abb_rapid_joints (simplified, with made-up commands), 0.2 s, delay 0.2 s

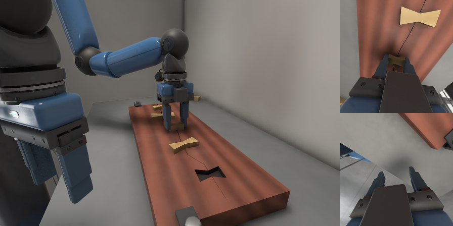R joints -14 3 110 0 -113 -74, 430 -132 63, 0 0 -100, 100 -4 0, 69. L joints -3 7 97 0 -104 -42, 476 196 21, 0 -1 -100, -71 -71 1, 43. Torso joints 755. Base. Camera 651 -248 228, -38 86 -34, 92 39 -3
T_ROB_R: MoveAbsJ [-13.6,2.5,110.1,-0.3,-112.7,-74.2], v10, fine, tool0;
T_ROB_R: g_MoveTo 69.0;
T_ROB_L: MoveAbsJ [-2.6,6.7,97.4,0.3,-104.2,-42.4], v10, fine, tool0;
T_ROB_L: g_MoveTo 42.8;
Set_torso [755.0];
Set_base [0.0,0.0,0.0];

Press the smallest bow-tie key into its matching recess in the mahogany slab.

T_ROB_R: MoveAbsJ [-13.5,2.6,109.9,-0.3,-112.6,-74.2], v10, fine, tool0;
T_ROB_L: MoveAbsJ [-2.6,6.7,95.6,0.3,-102.4,-42.5], v40, fine, tool0;
T_ROB_L: g_MoveTo 33.3;
Set_base [0.1,0.0,0.0];
